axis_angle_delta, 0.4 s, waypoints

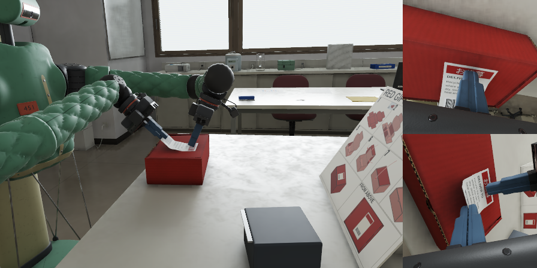R 635 25 876, 68 20 -71, 68 20 71, 0. L 720 54 856, -35 -22 -91, 32 -94 10, 0. Base. Camera 1106 -775 1142, -38 88 -28, 92 39 -3

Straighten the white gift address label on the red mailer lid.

right position: 0.0 0.0 -0.1; rotation: -0.39 0.89 0.21 0.1; gripper: 2.5
left position: -0.1 0.0 -0.5; rotation: 0.13 0.93 -0.35 0.2
base: 0.0 0.0 0.0
